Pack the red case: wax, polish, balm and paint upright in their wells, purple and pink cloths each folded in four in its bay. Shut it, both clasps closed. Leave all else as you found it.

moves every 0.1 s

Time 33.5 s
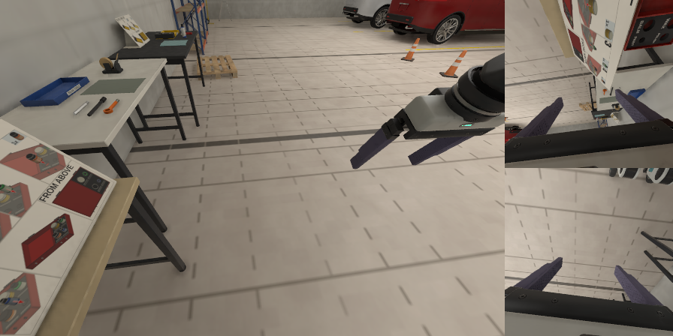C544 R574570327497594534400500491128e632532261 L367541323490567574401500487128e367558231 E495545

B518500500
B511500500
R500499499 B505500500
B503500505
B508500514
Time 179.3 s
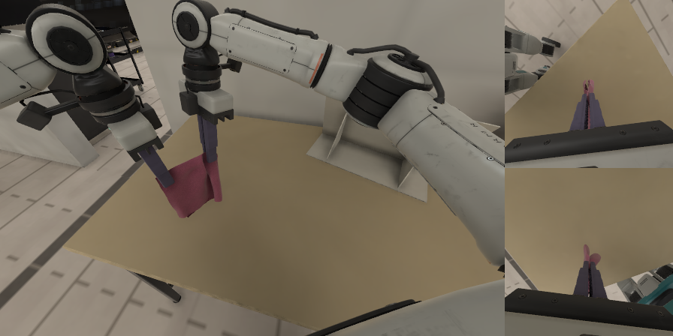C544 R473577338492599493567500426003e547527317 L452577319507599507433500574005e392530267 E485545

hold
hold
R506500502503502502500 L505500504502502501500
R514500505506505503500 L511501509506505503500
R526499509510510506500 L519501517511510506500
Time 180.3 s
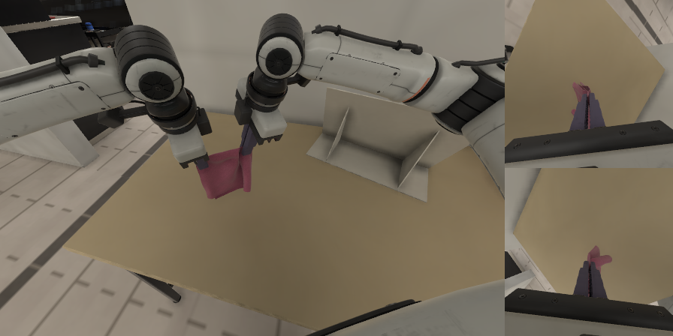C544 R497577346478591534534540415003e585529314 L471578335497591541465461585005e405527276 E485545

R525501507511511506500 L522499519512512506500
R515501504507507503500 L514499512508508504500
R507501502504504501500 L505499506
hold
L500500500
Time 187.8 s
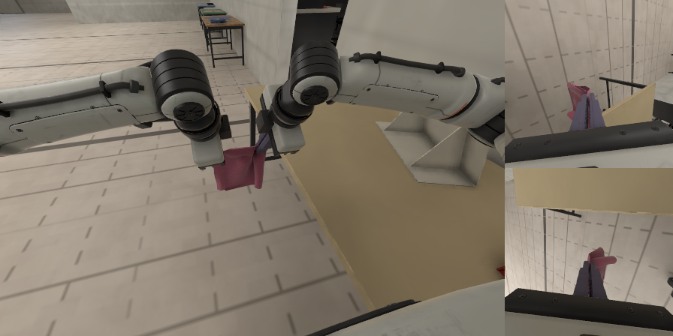C544 R505578348477585548521552417003e595531310 L478578342497585553479448582005e410527279 E485545

R501500500 L501500500 B509500465
B511499459
B513499454
R501500500 B514499449
R500500500500501500500 B515500444
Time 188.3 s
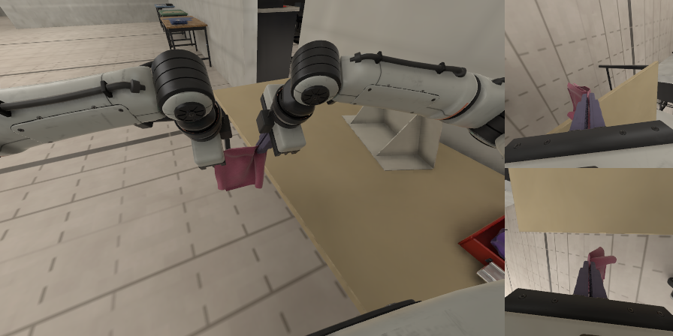C544 R505578348477585548521552417003e595531310 L478578342497585553479448582005e410527279 E485545

L501500500500501500500 B517499439
R501500500 B518499434
B519499431
B520499428
B521498425
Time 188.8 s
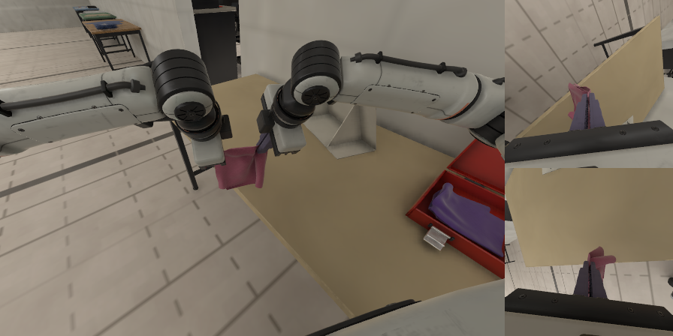C544 R505578348477585548521552417003e595531310 L478578342497585553479448583005e410527279 E485545

B521498422
B522498420
L501499500 B522499419
B522499418
B523498417
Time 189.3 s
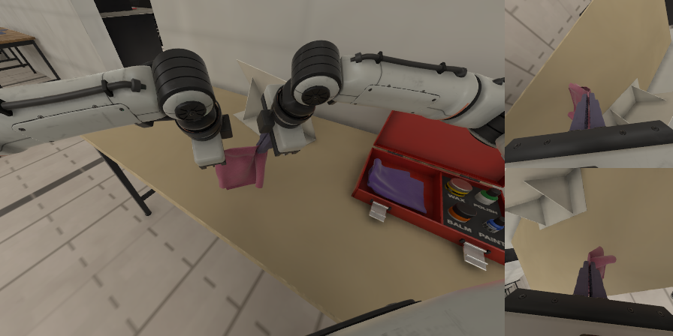C544 R505578348477585548521552417003e598531308 L478578342497585553479448583005e412527283 E485545

B523498418
B522498419
B522498419
B522499421
B521499423
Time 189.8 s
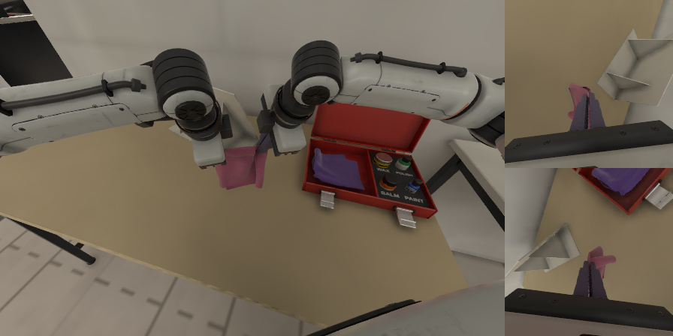C544 R505578348477585548521552417003e595531310 L478578342497585553479448583005e410527279 E485545

B520499426
B519498429
B519498432
B518499436
L499500500 B516500441
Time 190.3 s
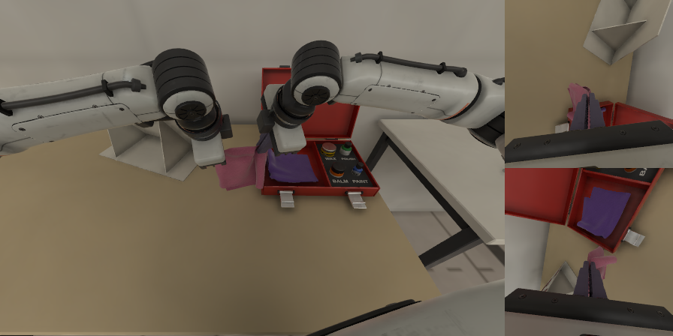C544 R505578348477585548521552417003e595531310 L478578342497585553479448583005e410527279 E485545

B515499445
B514499450
R500500500 B512500456
R499500500 B510500462
B509500467
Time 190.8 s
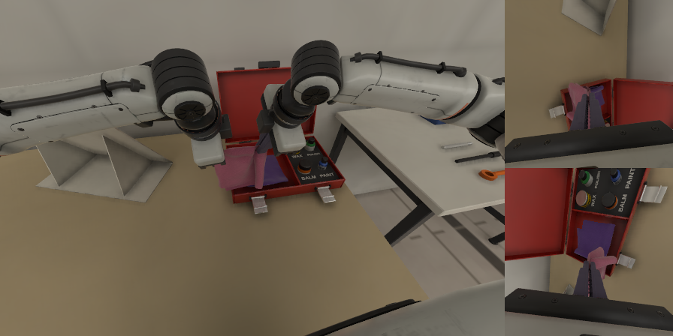C544 R505578348477585548521552417003e595531310 L478578342497585553479448583005e410527279 E485545

L500500499 B508500473
B506500480
R499500500 L499500500 B504500486
L498499499 B502500492
hold
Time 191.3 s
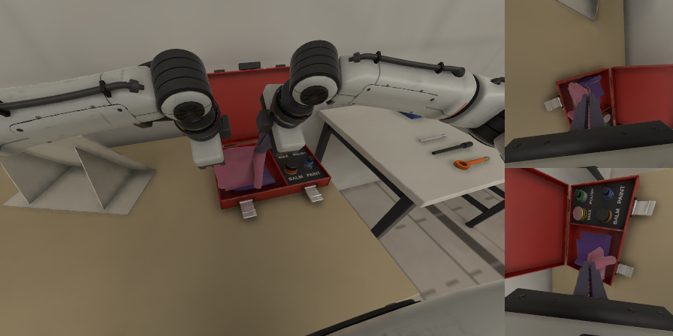C544 R505578348477585548521552417003e594531310 L478578342497585553479448583005e410527279 E485545

L500500500
hold
hold
hold
hold
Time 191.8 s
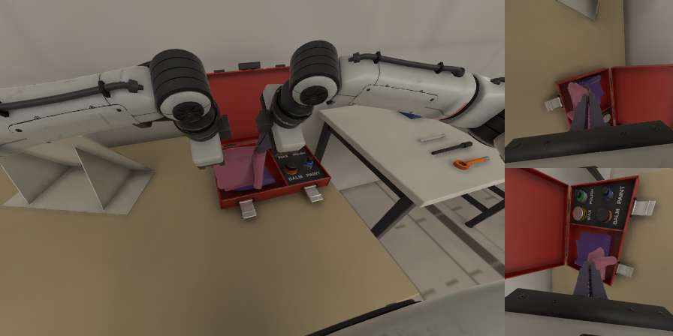C544 R505578348478585548521552417003e594531310 L478578342497585553479448583005e410527279 E485545

hold
hold
hold
hold
R501500507 L501500507
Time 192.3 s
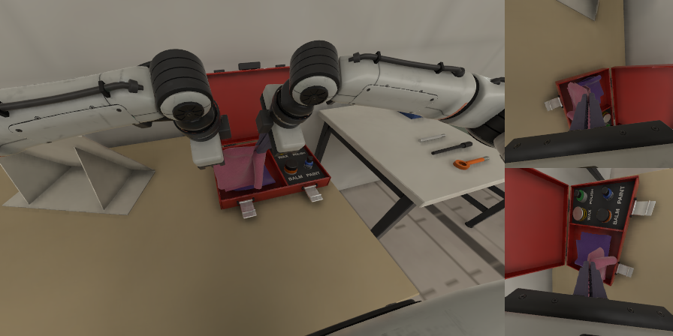C544 R505578348478585548521552417003e594531310 L478578342498585553479448583005e410527279 E485545

R502500517500499500500 L502500516500499500500
R503500530500498501500 L503500528500498500500
R504500540501497501500 L505500537500497500500
R503502545503497501500 L504502543502497501500
R501504545505498502500 L501505544505498501500
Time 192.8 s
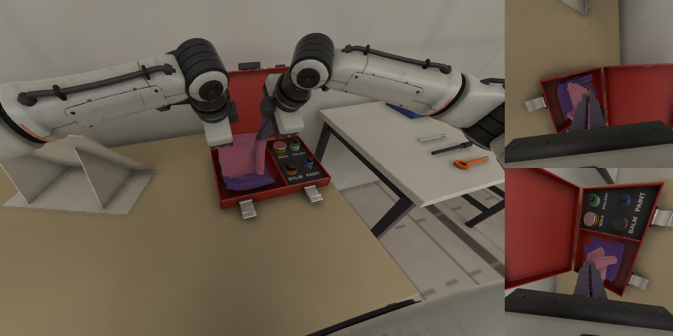C544 R506578366475584548524553419003e594533311 L479578358495585553476447582005e419528283 E485545

R497507542509499503500 L497508541509499502500
R492510538511500503500 L493510537512500503500
R490512534510500503500e492508504 L491511534510500503500e506507502
R490512530508500502500 L490513531507500502500
R492512526 L492512528505500501500
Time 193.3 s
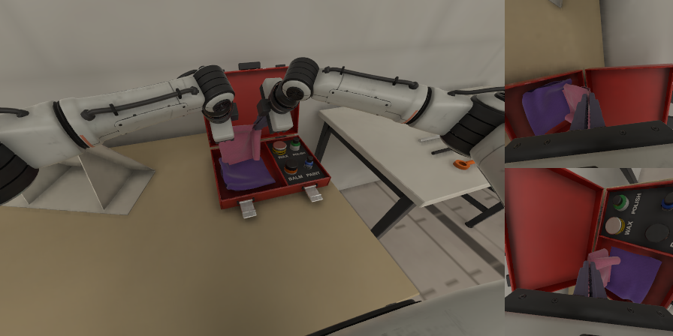C544 R504583385471575559522565427003e590538313 L476583376491576564478435573005e426532285 E485545

R493512523 L493512523
R494509517 L494509517
R496505511 L497505511
R498502505 L499502505
hold
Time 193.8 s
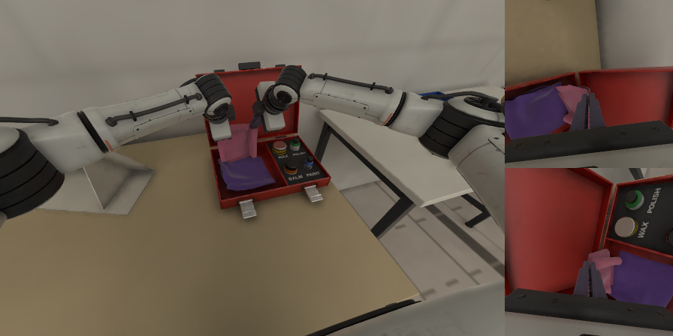C544 R501588395471574561522567429003e584540315 L473588386491574567478433571005e429536286 E485545

hold
hold
hold
hold
hold
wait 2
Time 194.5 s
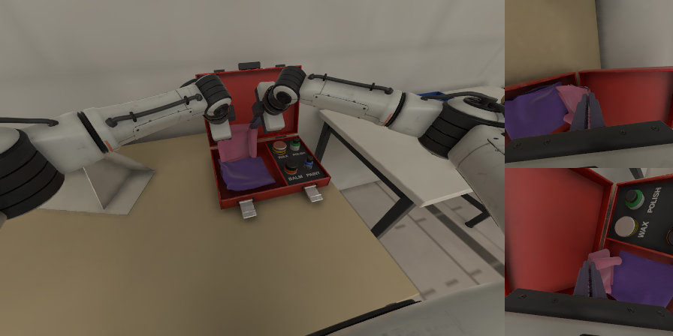C544 R500588395471574561522567429003e584541315 L474588386491574567478433571005e429536286 E485545

R501501497 L501502497
R502504492 L502504493
R505506485 L504506485
R507508478 L506507477
R509509471 L509509471
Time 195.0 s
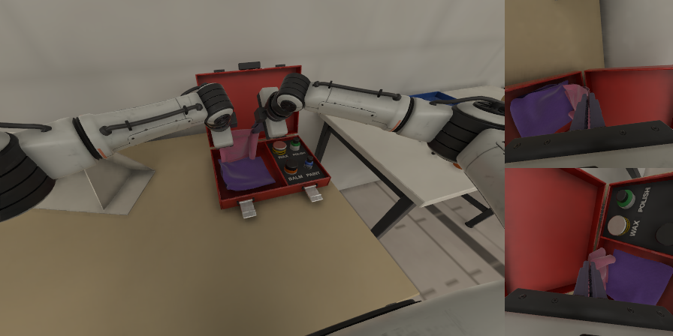C544 R502590388471574561522567429003e589542313 L476590380491574567478433571005e426537285 E485545

R510511467499500500500 L510510468499500500500e488499497
R510514467497500500500e518501491 L510514468497500499500
R510519469495500499500 L509518469495500499500
R509524471493500498500 L509524470493500498500
R509528472491500497500 L508528472491500498500
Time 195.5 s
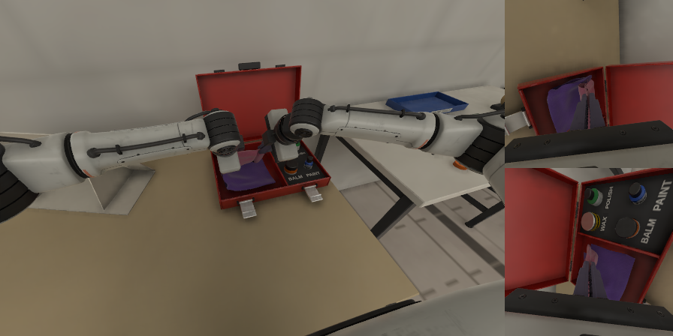C544 R508599371472578556522562425003e598544308 L481599362492578562477438575005e421539284 E485545

R507528476491500497500 L507529476491500498500
R506527480492500497500 L507527479492500497500
R505525482493500498500 L506526482492500497500
R505523484493500498500 L504523485493500498500
R504518489495500499500 L503517489495500499500
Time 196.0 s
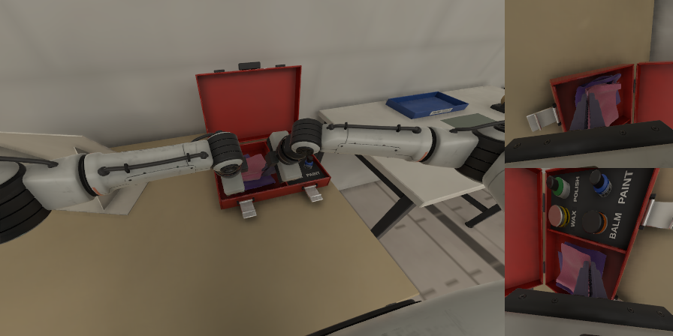C544 R511614359476587544525549417003e599548307 L484614351496587550475451583005e421546283 E485545

R502512493497500499500 L502511493
L501505497499500500500
hold
R500500500
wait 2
R500500500500500500533 L500500500500500500531
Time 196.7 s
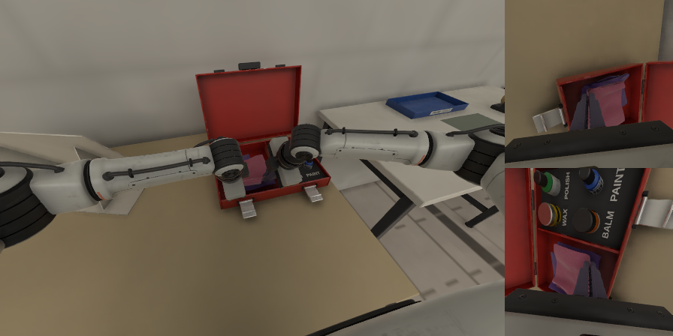C544 R512617357477588542526547416003e599549307 L485617349496588548474453584005e421548283 E485545

hold
hold
hold
hold
hold
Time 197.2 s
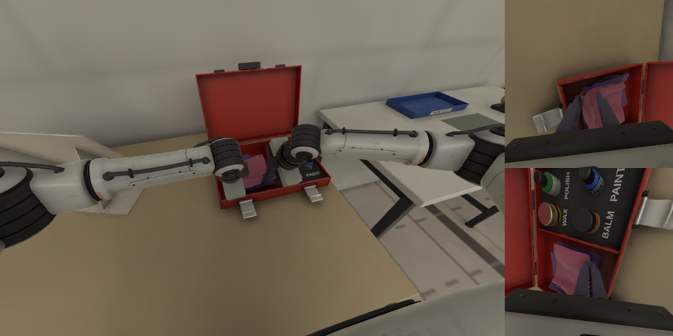C544 R512617357477588542526547416003e599549307 L485617349496588548474453584036e421548283 E485545

hold
hold
hold
hold
R500499500 L500499500
R501494498 L501495498
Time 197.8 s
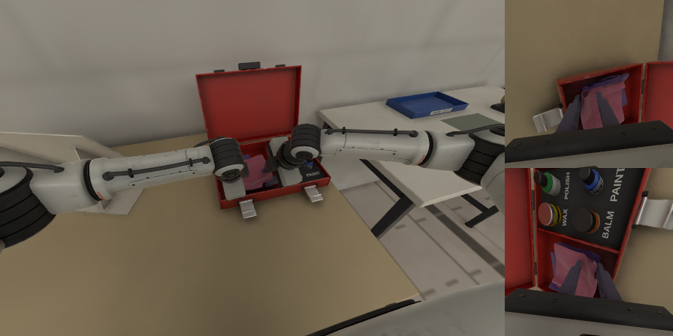C544 R512617357477588542526547415036e599549307 L485617349496588548474453584036e421548283 E485545

R501487495 L501489495
R503478490 L503479491
R504471486 L504471486e497483501
R504467487500501502500 L503469481e494480500
R502465494501504505540e510486495 L500472476
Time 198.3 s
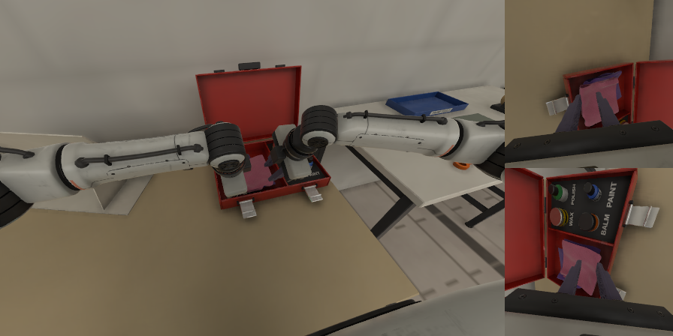C544 R514602352475587543523548415036e603544305 L486603342496588548474453584036e419541283 E485545

R497465509501509511540e509489495 L493480469
R492465525502514517540 L485488464
R489466536503517522540 L480495461
R488465542504519524540 L479499462
R488465545504519525540 L483501471
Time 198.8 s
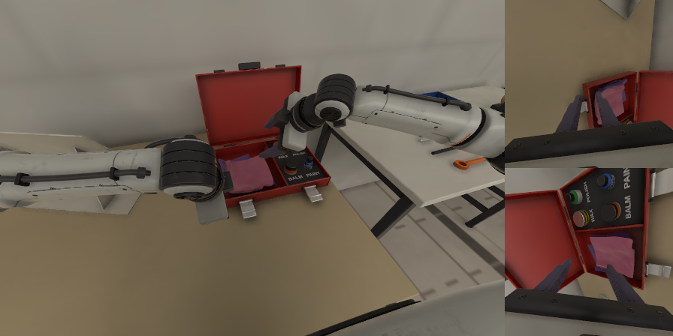C544 R509582369460572557478553418096e606542303 L477598322497587549474452584036e407537278 E485545

R488464546504519525524 L489502481
R490464546504520525500 L495502491
R490464545504520525500e486504509
R490464545505520524500e483507510
R491464545505520524500e477510512
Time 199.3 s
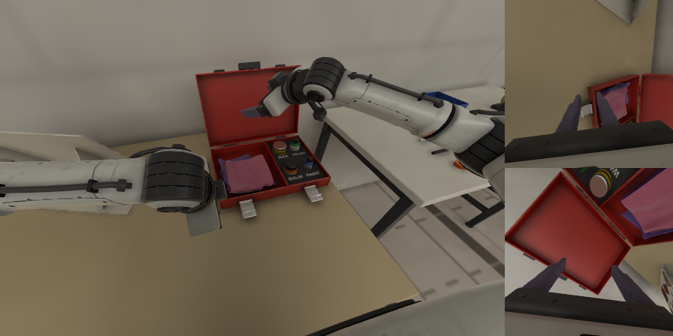C544 R503562394457547577428535439110e599545308 L475598318496588548474453584036e403538276 E485545

R491465544504520525500 L500500500
R492465544504519525500
R492470543504517522500
R492476541504515518500
R492486536503511512500
